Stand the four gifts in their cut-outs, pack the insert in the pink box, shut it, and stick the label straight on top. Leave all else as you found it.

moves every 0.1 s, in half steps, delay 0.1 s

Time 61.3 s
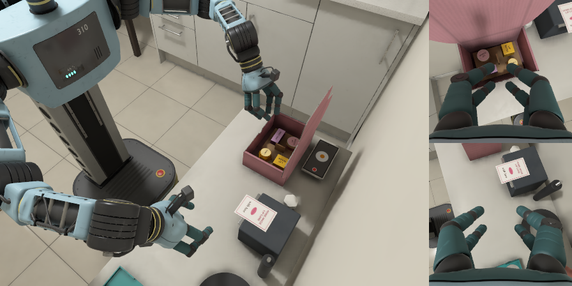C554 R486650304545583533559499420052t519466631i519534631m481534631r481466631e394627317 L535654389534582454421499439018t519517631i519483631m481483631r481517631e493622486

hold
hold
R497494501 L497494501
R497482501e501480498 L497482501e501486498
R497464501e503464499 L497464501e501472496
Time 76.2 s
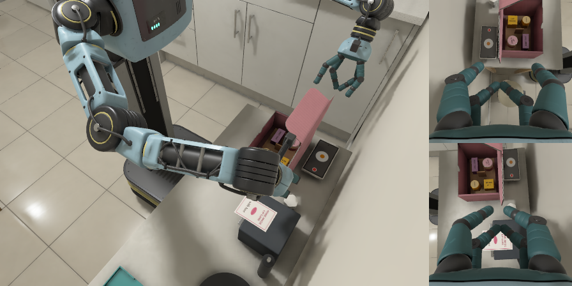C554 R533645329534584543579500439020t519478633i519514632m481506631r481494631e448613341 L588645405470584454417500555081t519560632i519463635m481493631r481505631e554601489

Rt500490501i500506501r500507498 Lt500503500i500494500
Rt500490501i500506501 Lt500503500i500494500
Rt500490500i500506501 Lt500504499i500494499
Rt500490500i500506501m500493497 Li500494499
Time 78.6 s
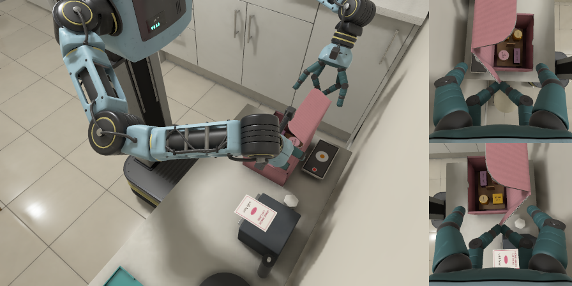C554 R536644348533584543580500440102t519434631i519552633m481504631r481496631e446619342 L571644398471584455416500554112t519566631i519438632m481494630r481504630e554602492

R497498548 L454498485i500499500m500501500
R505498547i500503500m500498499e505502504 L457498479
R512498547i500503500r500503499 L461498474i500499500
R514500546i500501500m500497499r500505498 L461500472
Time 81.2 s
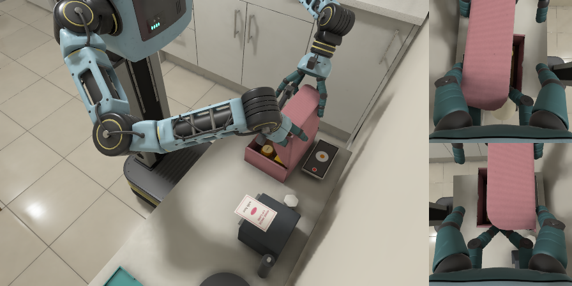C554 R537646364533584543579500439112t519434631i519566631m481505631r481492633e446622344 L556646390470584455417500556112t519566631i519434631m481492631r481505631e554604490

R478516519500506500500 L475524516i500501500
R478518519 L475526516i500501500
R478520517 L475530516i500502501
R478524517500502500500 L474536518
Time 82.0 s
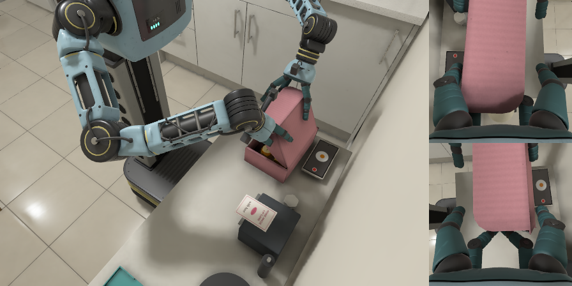C554 R530655369535584542577500436112t519434631i519566631m481505631r481492633e437628344 L550656397469584455419501558112t519566631i519431630m481492631r481505631e553608497

R470540506 L509530549
R467536502 L512524547
R472528500 L511518538
hold
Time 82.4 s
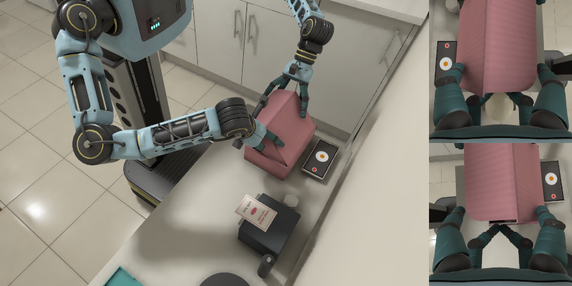C554 R526661370535584542577500436112t519434631i519567631m481505631r481492633e432630344 L552661404468584455419500558112t519566631i519433631m481492631r481505631e552609504

R492508499i500500499 L503504510
hold
Ri500499500
Ri500496502
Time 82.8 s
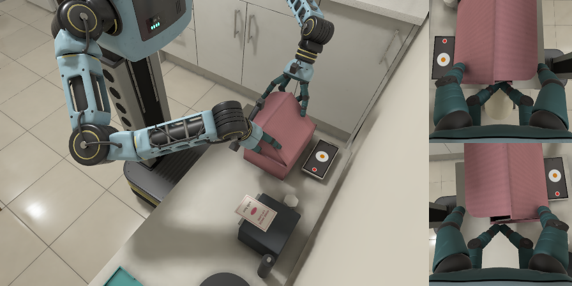C554 R525662370535584542577500436112t519434631i519568630m481505631r481492633e431631344 L552662406468584456419500558112t519566631i519434631m481492631r481505631e552610504

R497500501i500498501 L499498504t500494500i500500499m500486501r500513501
R493500506500498500500i500498501 L506492513t500488500i500500499m500471500r500531500
R490500509500494500500i500498501 L513486522t500488500i500499500
R489500511 L515476527503500499500t500489499i500500501
L513468527506500496500t500489499e505476510
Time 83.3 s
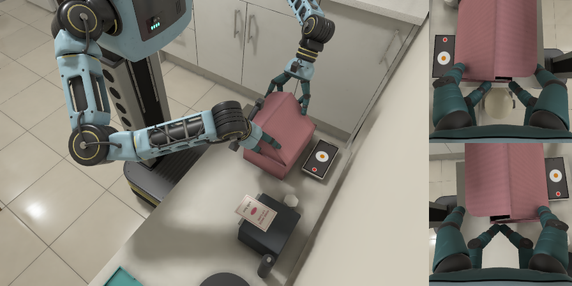C554 R524662371534584542578500438112t519434631i519568630m481505631r481492633e430631344 L554661408468584456419500558104t519554631i519434631m481468632r481531632e552609506

L506460517511500494500t500488500
Ri500498501 L499456508514502491500t500492501i500501500m500499500r500501500
L491452501517502489500t500497501i500508502m500508500r500492500
L489450496518500488500t500496500i500514503m500514498r500486498
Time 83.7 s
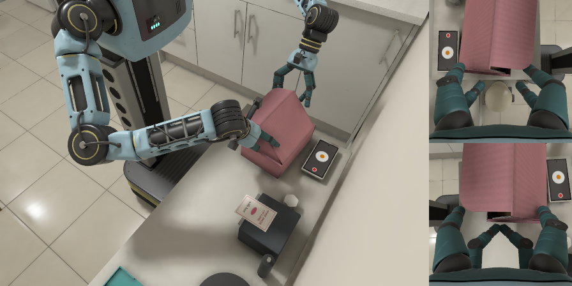C554 R524662371534584542579500438112t519434631i519569630m481505631r481492633e430631344 L555655410471587461419500559091t519542631i519435632m481464631r481536631e553604506

Ri500496502 L485450494520500486500t500494499i500516503m500516497r500484497
Ri500494502 L483452489521500485500r500489498
L479458483525500484500t500491499i500512500m500511498r500489498
L475464475526500482500t500491500i500511499m500509499r500491499
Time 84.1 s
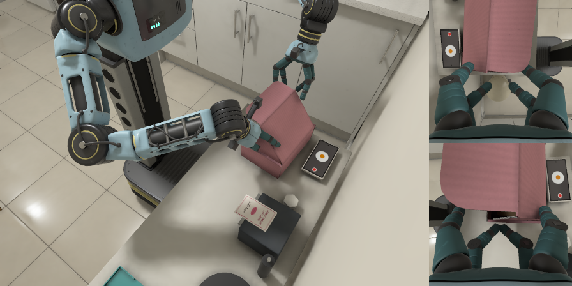C554 R524662371534584542579499438112t519434631i519570629m481505631r481492633e430631344 L553646409480594473419500559068t518536630i519452635m481481628r481519629e554599500

L472474468529500481500t500500501i500512497m500483503r500517503
Ri500495502 L469482462529500479500t500504501i500508497
L466492459531502480500t500505501m500482502r500518502
L468500460529502481500t500503500
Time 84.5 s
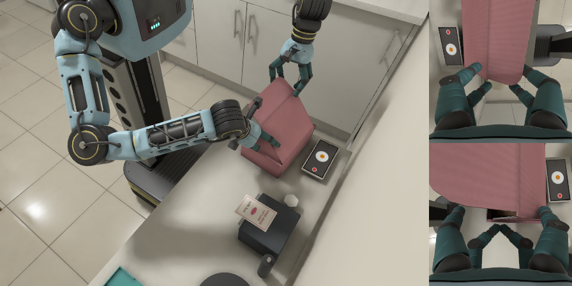C554 R524662371534584542579499438112t519434631i519570629m481505631r481492633e430631344 L549643405489598486419499559057t518536631i519463632m481469631r481531631e554594487

L472512468524500483500
L480526475518500488500
R499500502 L488536487
L494542493i500502500m500502500r500498500
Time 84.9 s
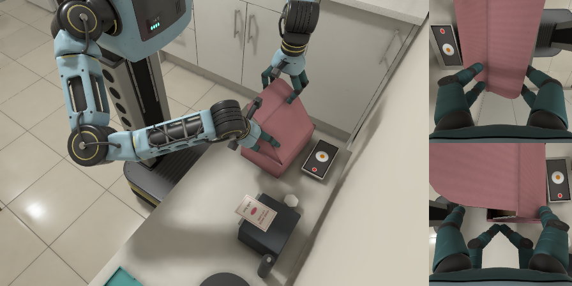C554 R524662371534584542579499438112t519434631i519570629m481505631r481492633e430631344 L545645400497600500419498559059t518539631i519464631m481464631r481536631e552593476

L496544499501500498500t500496499i500507499m500507499r500493499
L497544501t500491499i500512498m500513498r500487498
L499534502t500490499i500513498m500514498r500487498
Ri500498501 Lt500496500i500505499m500505500r500495499
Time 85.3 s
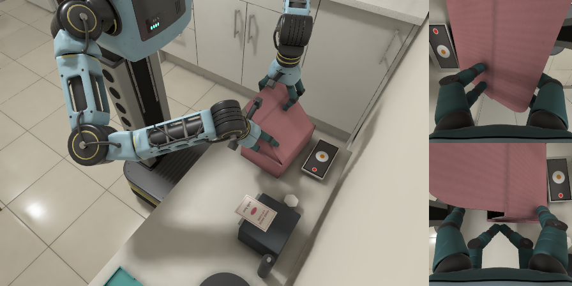C554 R524662371533584543579500438112t519434631i519566631m481505631r481492633e430631344 L544652399499600501419499559046t518534630i519471630m481471630r481528630e552596475

Lt500497500i500502500m500504500r500498500
Lt500499501i500498501m500501501r500502501
Lt500500501m500499500r500503501
Lt500501500i500497500m500498500r500503501
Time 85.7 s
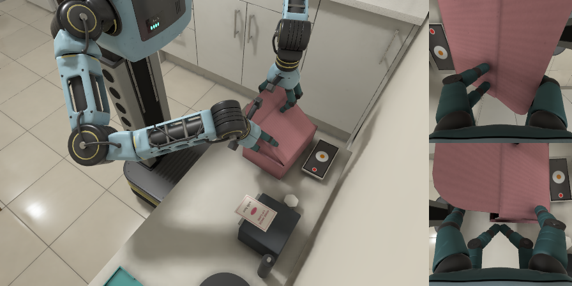C554 R524662371533584543579500438112t519434631i519564632m481505631r481492633e430631344 L544654399499600501419499559043t518532631i519473630m481473630r481528630e551596475

Lt500501500
Li500497501m500498501
Lt500501500i500498501m500497501r500502500
R499500502
Li500499500
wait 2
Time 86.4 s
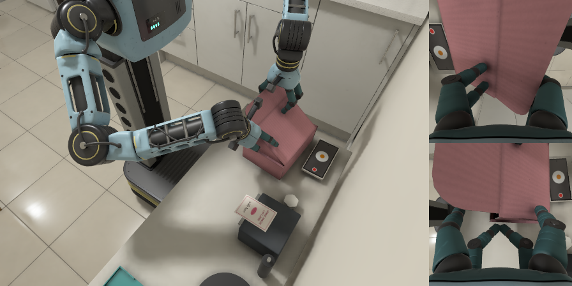C554 R524662371533584543579500438112t519434631i519564632m481505631r481492633e430631344 L545654399499600501419498559048t518534631i519470631m481470631r481530631e552596475

R494498500500490500500 L497498503501508503500
R491498496500482500500 L494496504503514503500
R491498496 L493496506503514503500t500501500i500499500m500499500r500501500
R494498498500490500500 L493498508503508503500t500504500i500497500m500497500r500503500
L491498507t500506500i500495500m500495500r500506500
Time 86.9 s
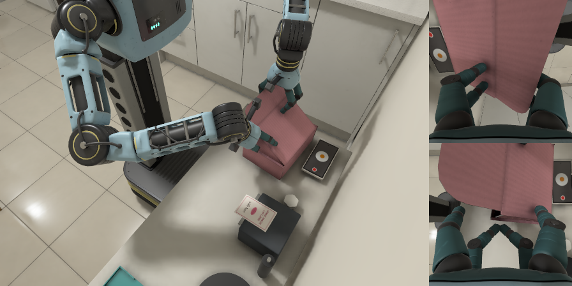C554 R523662371530584545583500444112t519434631i519564632m481505631r481492633e431630344 L544653400498600502423497564049t518534631i519469631m481469631r481531631e551596475

L490498509t500516500i500480500m500480500r500518500
L491498507501500503500t500513500i500478499m500477499r500517500
L493498508i500480498
R499500502 L493498508503500503500i500494499m500495499r500506500
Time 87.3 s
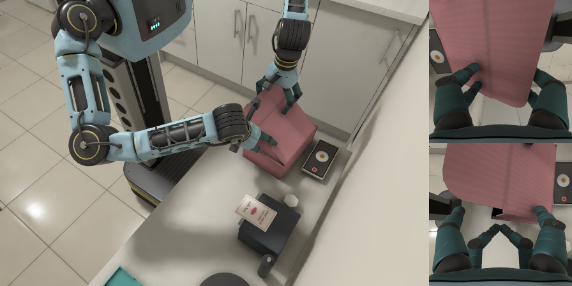C554 R523662371530584545584500445112t519434631i519564632m481505631r481492633e431630344 L543653401496600503424495564083t518549631i519450631m481450631r481546631e552596475

L493498508i500502500m500502500
L493496508503500503500
L493496506
L493498506
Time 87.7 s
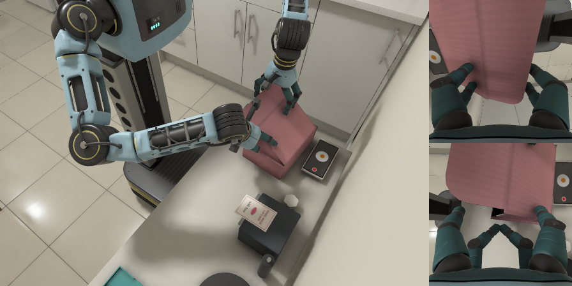C554 R523662370530584545584500445112t519434631i519564632m481505631r481492633e431630344 L542653402495600505424493564086t518550631i519448631m481448631r481550631e552596475

Li500502501m500502501
L497500503
Li500502501m500503501
Li500502500
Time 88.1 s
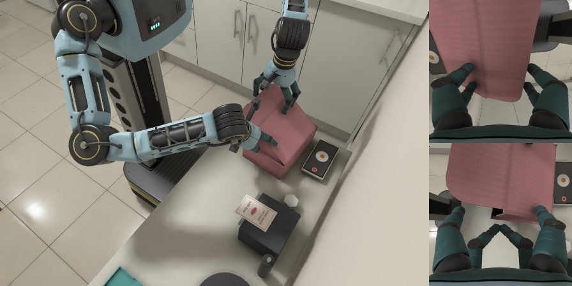C554 R523662371530584545584500445112t519434631i519564632m481505631r481492633e431630344 L541653402494600505424493564085t518550631i519449631m481449631r481550631e552596476

Li500502500
Li500502500
Lm500502500
L499500504i500502500
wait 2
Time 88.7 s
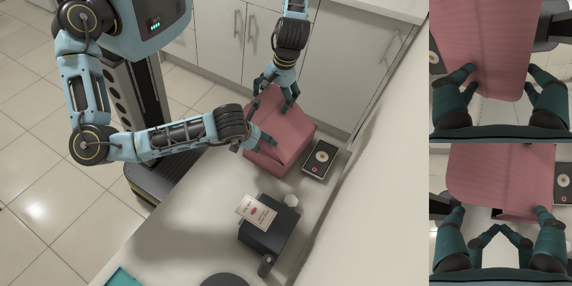C554 R523662370530584545584500445112t519434631i519564632m481505631r481492633e431630344 L541653402494600505424493564083t518550631i519451631m481451631r481550631e552596476

L499500502
hold
Li500501500
hold
L499496504502500505500t500502500i500497501m500497500r500503500
L496490505510498513500
L499484504517498522500t500502500i500497500m500496499r500502500
